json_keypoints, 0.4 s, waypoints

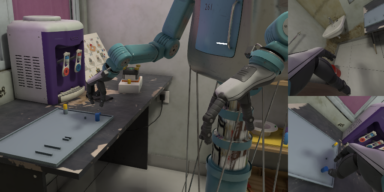R 443 -289 792, 0 0 -100, 51 -86 1, 17, tips 15 25 124, 15 70 125, 7 43 74. L 350 340 921, 0 0 -100, -100 0 0, 96, tips 15 12 123, 21 -106 124, 4 -106 125. Base. Camera 740 742 1163, -42 -86 -31, -90 43 2
{"right": {"points": [443.1, -288.8, 912.4, 434.1, -273.6, 792.3, 452.9, -305.2, 792.5], "thumb": [15.1, 24.7, 124.5], "index": [15.1, 69.6, 125.5], "middle": [6.6, 43.2, 74.0]}, "left": {"points": [350.4, 340.1, 1041.3, 292.3, 340.1, 921.3, 408.3, 340.1, 921.3], "thumb": [15.2, 12.0, 123.1], "index": [21.2, -105.6, 124.2], "middle": [4.1, -106.2, 125.3]}, "base": [0.0, 0.0, 0.000]}

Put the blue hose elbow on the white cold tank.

{"right": {"points": [444.9, -286.6, 863.8, 434.9, -270.9, 743.9, 453.6, -302.3, 743.8], "thumb": [15.3, 24.6, 124.4], "index": [15.6, 68.9, 125.3], "middle": [6.5, 43.2, 73.7]}, "left": {"points": [350.3, 340.0, 1041.3, 292.3, 340.0, 921.3, 408.3, 340.0, 921.3]}, "base": [0.0, -0.1, 0.000]}
